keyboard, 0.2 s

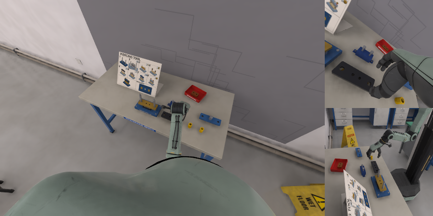R 126 803 528, -1 100 0, 48 0 88, 67, tips 19 13 149, 31 99 150, 8 99 150, -13 48 80. Base. Camera 1713, 0 81 59, 100 0 0

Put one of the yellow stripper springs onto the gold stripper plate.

> d38 f8 s21
